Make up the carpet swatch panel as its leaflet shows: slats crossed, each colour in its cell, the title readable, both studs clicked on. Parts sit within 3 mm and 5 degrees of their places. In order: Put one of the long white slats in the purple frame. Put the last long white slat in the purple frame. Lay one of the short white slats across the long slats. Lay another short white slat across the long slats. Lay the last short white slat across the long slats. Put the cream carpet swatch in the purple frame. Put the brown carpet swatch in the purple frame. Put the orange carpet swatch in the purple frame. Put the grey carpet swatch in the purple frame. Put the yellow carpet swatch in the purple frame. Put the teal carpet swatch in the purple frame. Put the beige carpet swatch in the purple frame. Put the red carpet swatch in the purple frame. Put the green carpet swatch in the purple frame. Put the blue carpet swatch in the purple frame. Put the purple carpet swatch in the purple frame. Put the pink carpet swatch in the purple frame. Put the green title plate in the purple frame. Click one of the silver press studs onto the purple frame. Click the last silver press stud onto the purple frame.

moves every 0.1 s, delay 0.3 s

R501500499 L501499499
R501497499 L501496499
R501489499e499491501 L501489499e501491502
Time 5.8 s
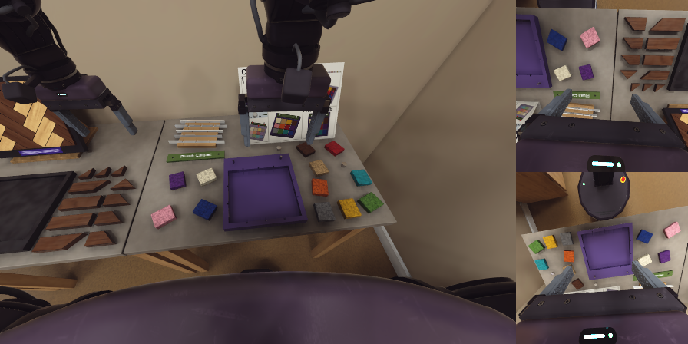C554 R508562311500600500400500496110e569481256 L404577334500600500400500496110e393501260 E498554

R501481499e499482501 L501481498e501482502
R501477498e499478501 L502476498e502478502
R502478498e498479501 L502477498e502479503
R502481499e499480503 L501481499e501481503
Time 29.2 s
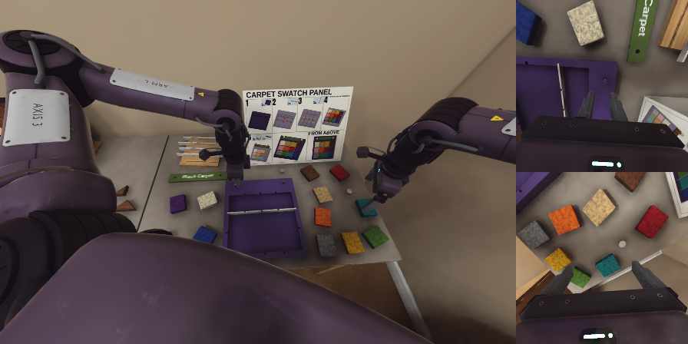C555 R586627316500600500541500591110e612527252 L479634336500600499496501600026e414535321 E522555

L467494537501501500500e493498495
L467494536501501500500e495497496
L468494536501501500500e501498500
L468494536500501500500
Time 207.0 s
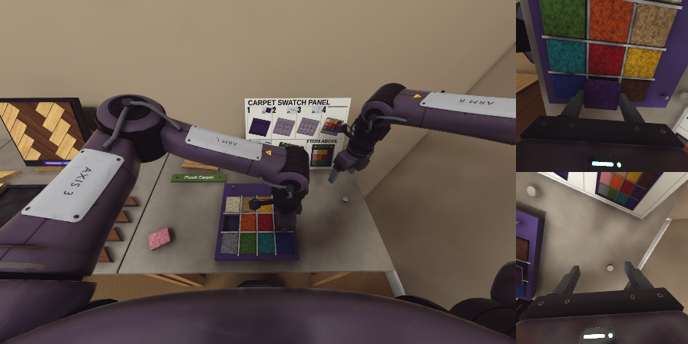C552 R574629344500600500590500544083e608533283 L519643309507600507499493600064e446549309 E499552

hold
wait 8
L499500498501500499500
L499502497
L499504497
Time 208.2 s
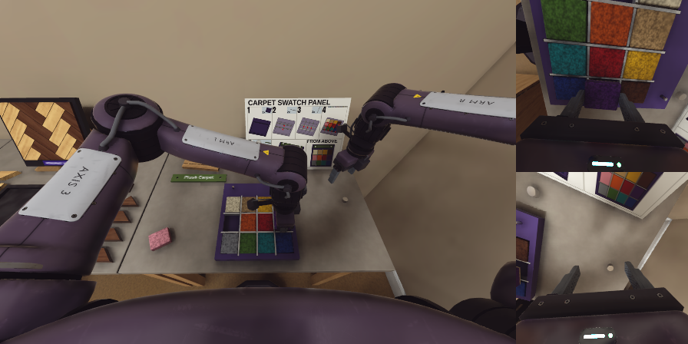C552 R574629344500600500590500544083e608533283 L518642308507600507499493600064e445548309 E499552

L499503498
L498501498
L497500497
L496501497
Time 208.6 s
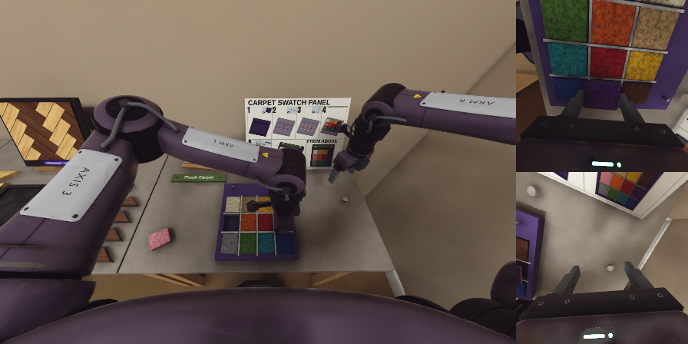C552 R574629344500600500590500544083e608533283 L518644308507599508498493600064e445549309 E499552

L497503498499500501500
L499503499498500502500
L500504500497500503500
L501505500497500504500e513501499
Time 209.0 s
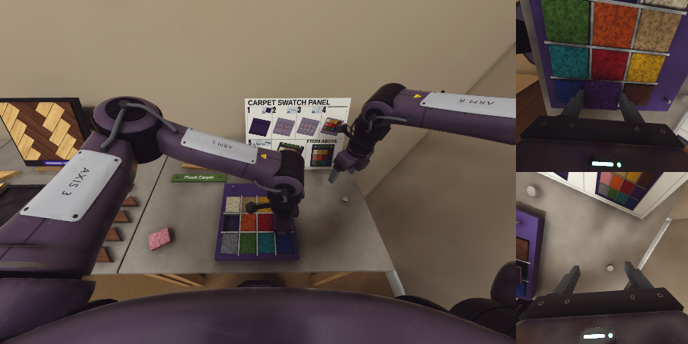C552 R574629344500600500590500544083e608533283 L517644307507599507499493600064e444550309 E499552

L501506500497500504500e514497499
L500506500498500502500e509498499
Le502500500
hold
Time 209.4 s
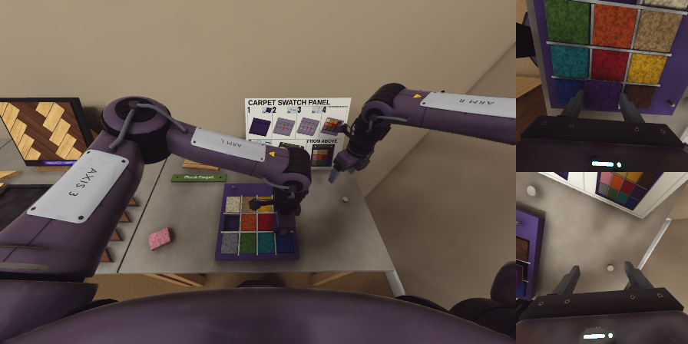C552 R574629344500600500590500544083e608533283 L518645308501600502499498600064e448549309 E499552

L500505499501500500500
hold
hold
L499498499
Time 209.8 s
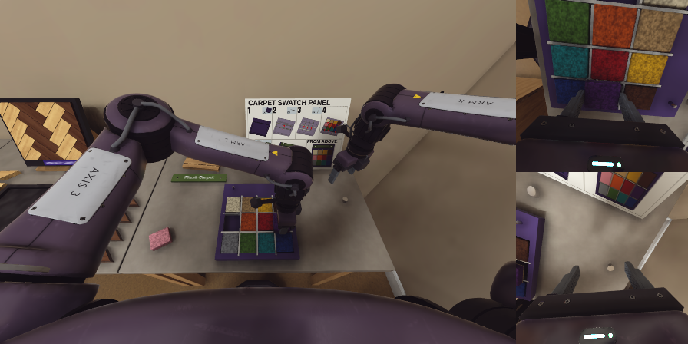C552 R574630344500600500590500544083e608533283 L518645308501600500499500600064e450548309 E499552

L499493499e501490499
L500491500503500497500e498489499
L500493499505500495500
L499495499505500495500
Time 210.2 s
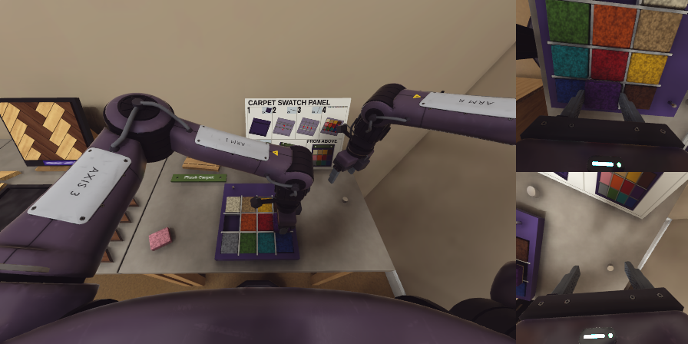C552 R574630344500600500590500544083e608533283 L518645308500600500499500600064e450548309 E499552

L499497499503500496500
L499498499502500498500
hold
hold
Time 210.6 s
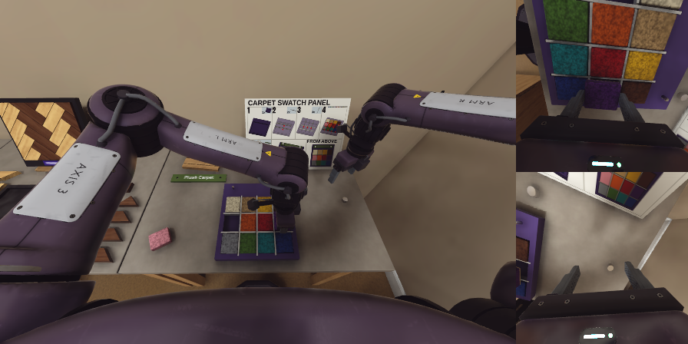C552 R574629344500600500590500544083e608533283 L518642308506600506499494600064e447545309 E499552

hold
hold
L499500499
hold
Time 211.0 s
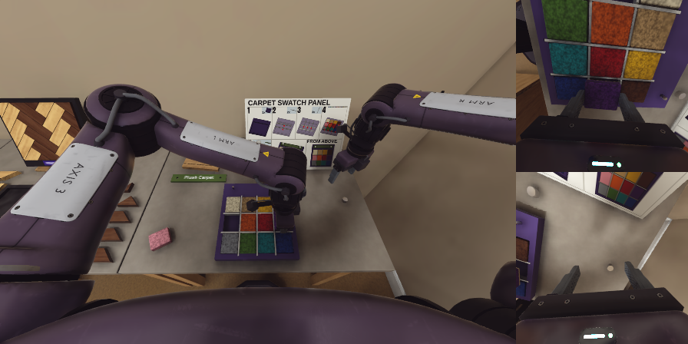C552 R574630344500600500590500544083e608533283 L518642308507599508499492600064e445545309 E499552

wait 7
L499500499
L499503499500500501500
L499504499
L498503499
L497501498
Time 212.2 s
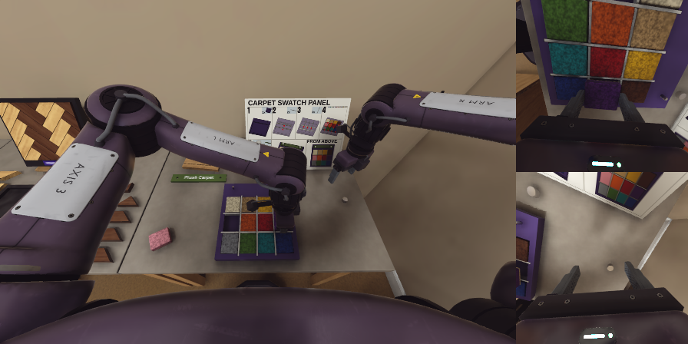C552 R574630344500600500590500544083e608533283 L518643308507599508499493600064e446545309 E499552

L497500496
L497501497499500500500
L498502498
L499503499498500501500
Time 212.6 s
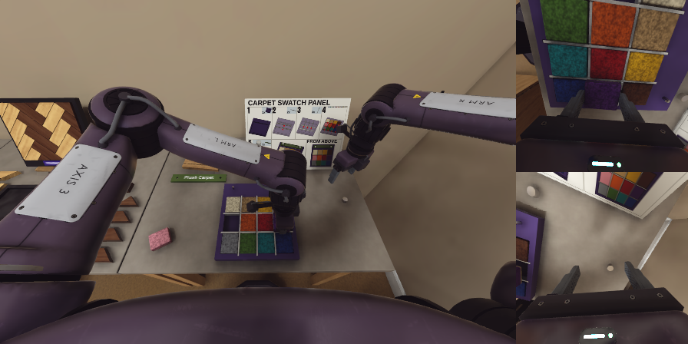C552 R574630344500600500590500544083e608533283 L518644307506600507499493600064e446546309 E499552

L500504500497500503500
L500505500497500504500
L501505500497500504500
L501505500498500502500
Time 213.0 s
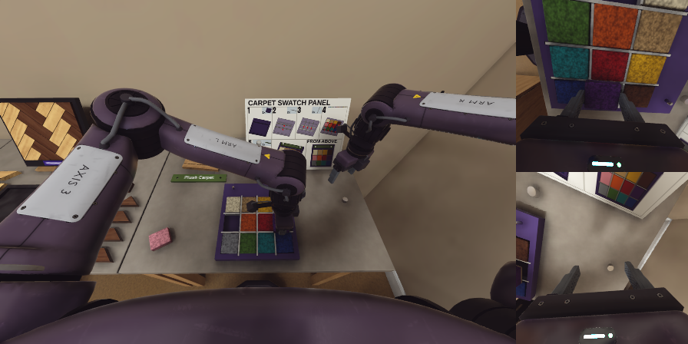C552 R574630344500600500590500544083e608533283 L517645307505600504499496600064e446546309 E499552

L500505499499500500500
L500504499
hold
hold
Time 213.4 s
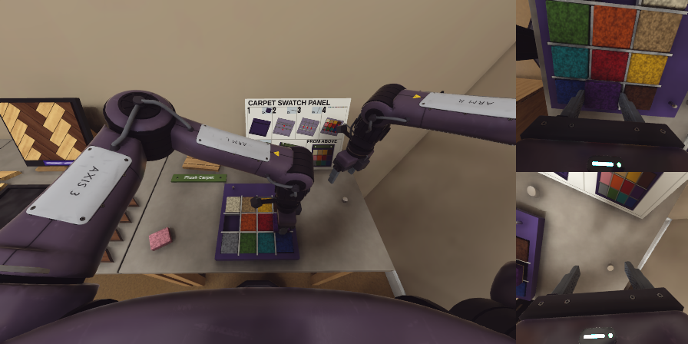C552 R574630344500600500590500544083e608533283 L518646308500600499499501600064e451547309 E499552

L499498499
L499492499502500500500
L500491500504500498500
L500493499505500495500
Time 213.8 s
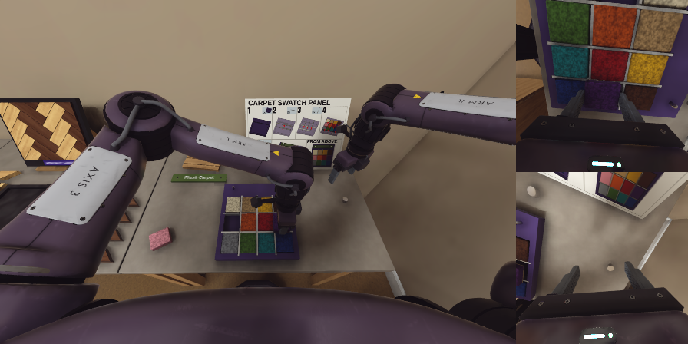C552 R574630344500600500590500544083e608533283 L518645308500600499499501600064e451547309 E499552

L499495499505500495500
L499497500503500496500
L500499499501500498500
hold
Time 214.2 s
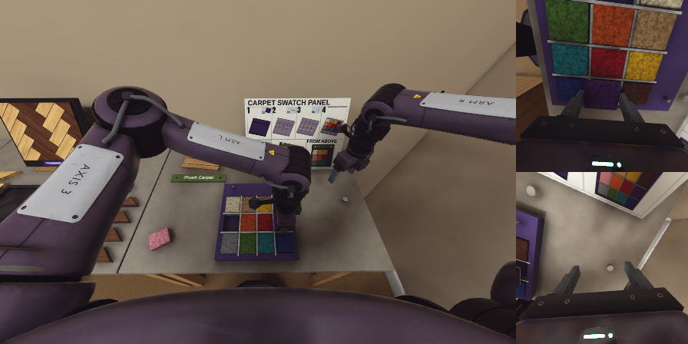C552 R574630344500600500590500544083e608533283 L518643308504600505499495600064e448545308 E499552

hold
hold
hold
hold
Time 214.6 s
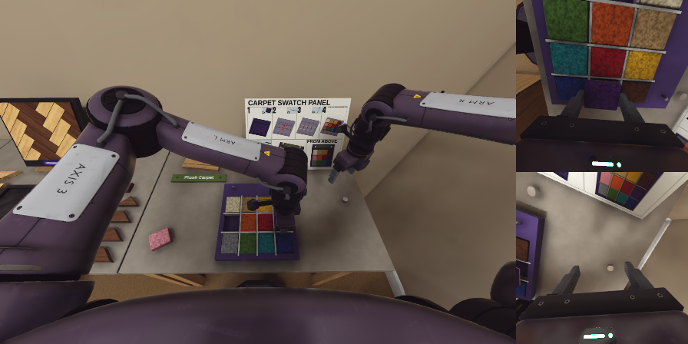C552 R574630344500600500590500544083e608533283 L518642308507600506499494600064e446545309 E499552

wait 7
L499500500501500500500
L499503500
L499504499
L499503499
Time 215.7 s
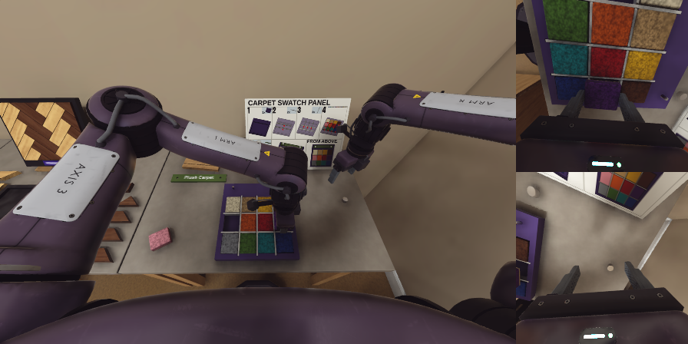C552 R574630344500600500590500544083e608533283 L518642308507600506499494600064e446545309 E499552

L498501498
L497500496
L497501496
L498502498
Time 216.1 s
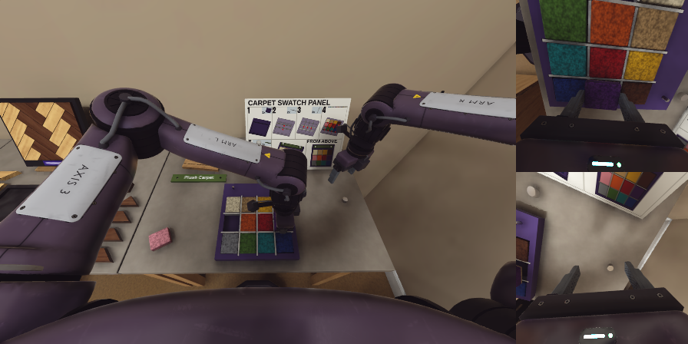C552 R574630344500600500590500544083e608533283 L518644308506600507499493600064e446546309 E499552

L499503500499500501500
L500504500497500503500
L501505500496500504500
L501505501496500504500e512501499
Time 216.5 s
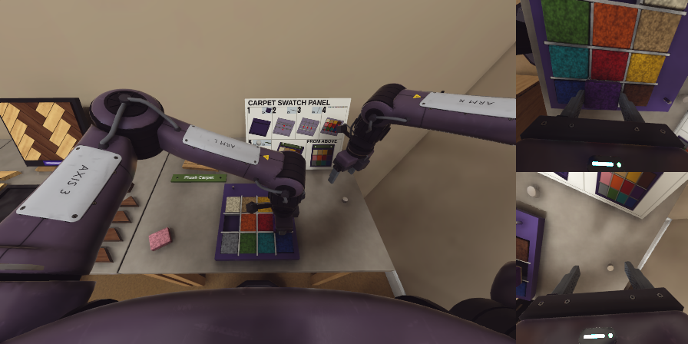C552 R574630344500600500590500544083e608533283 L517645307506600507499493600064e446547309 E499552

L501505500498500502500e509500499
hold
L500504500
hold
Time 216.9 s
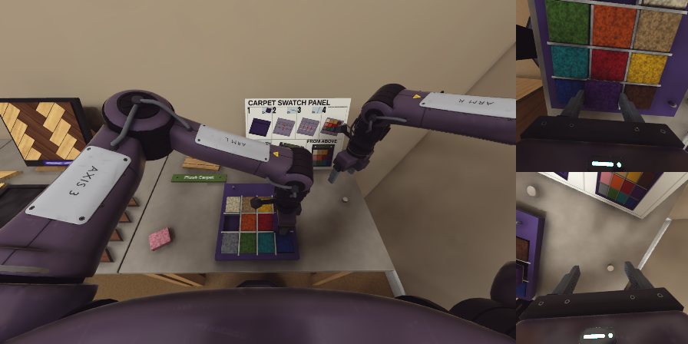C552 R574630344500600500590500544083e608533283 L518645308500600500499500600064e450547309 E499552

hold
L500498500
L500492500
L499491500503500498500
L498493499505500495500
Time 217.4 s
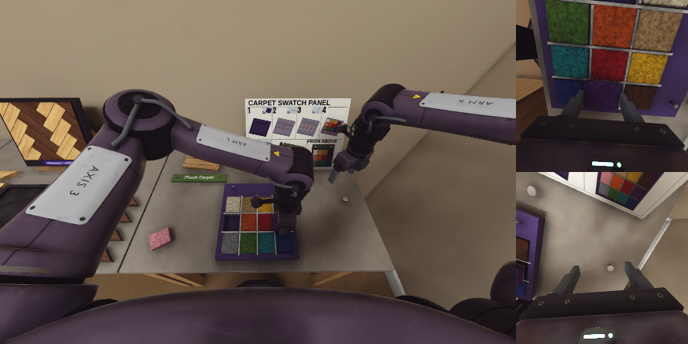C552 R574630344500600500590500544083e608533283 L518646308500600499500501600064e451547309 E499552

L499496499505500495500
L499497499503500496500
hold
hold
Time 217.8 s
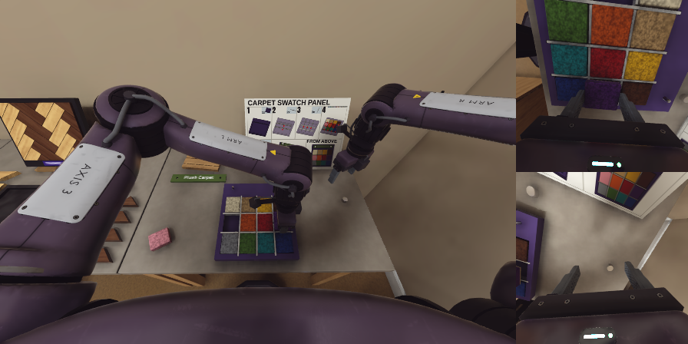C552 R574630344500600500590501544083e607533283 L518643308503600504499496600064e447545308 E499552

hold
hold
L499499499501500500500
hold
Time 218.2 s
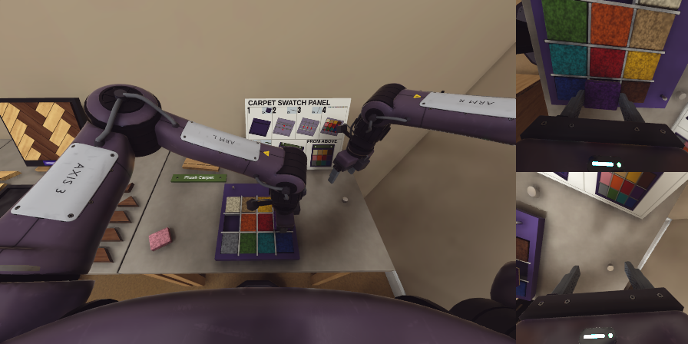C552 R574630344500600500590500544083e608533283 L518642308507600507499493600064e446545309 E499552

hold
hold
hold
hold
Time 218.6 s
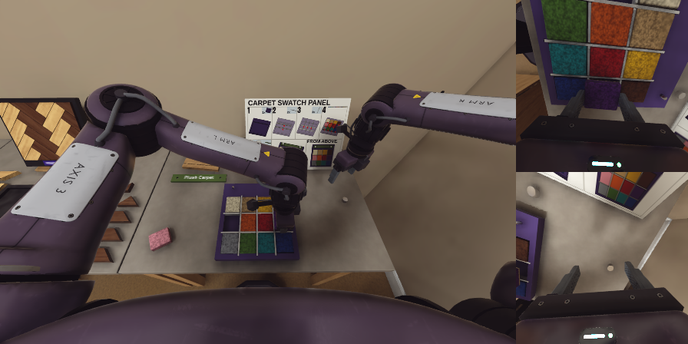C552 R574630344500600500590500544083e608533283 L518642308507599508499492600064e446545309 E499552

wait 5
L498501499
L498503498499499500500
L498504498
L498503499
L498502499
L498501497
L497501496
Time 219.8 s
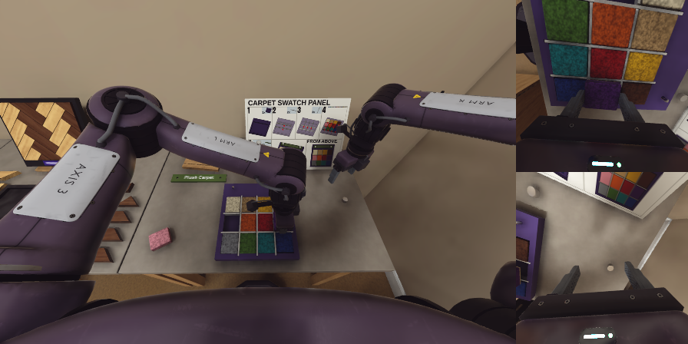C552 R574630344500600500590500544083e608533283 L518643308507600507498493600064e446546309 E499552

L497501497
L499502498499500501500
L500504499497500503500
L500505500496500504500
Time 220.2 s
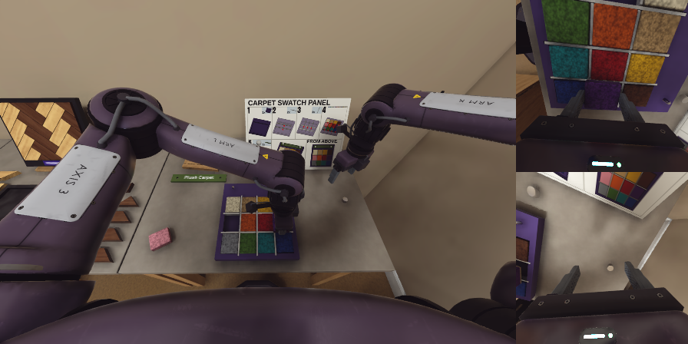C552 R574630344500600500590500544083e608533283 L517644307507600507498493600064e445546309 E499552

L500506500497500503500
L500506500498500502500
L500505500499500501500
hold
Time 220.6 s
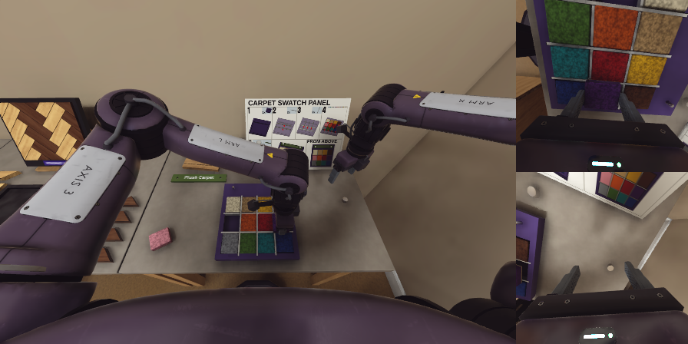C552 R574630344500600500590500544083e608533283 L517645307502600502498498600064e448547309 E499552

hold
L500501500
L501497501501500499500
L503496503503500496500
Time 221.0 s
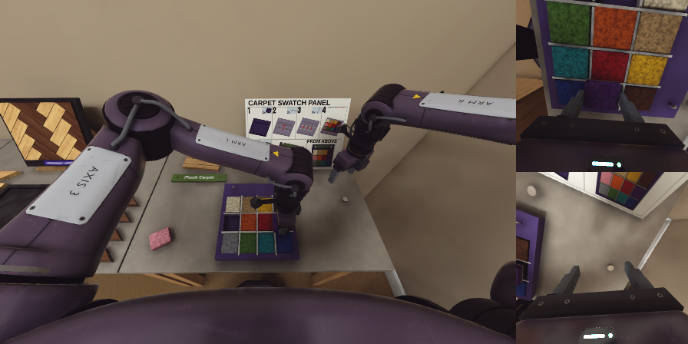C552 R574630344500600500590500544083e608533284 L518645308500600500499500600064e450547309 E499552

L503497504505500495500
L502497503505500496500
L502498502503500497500
hold
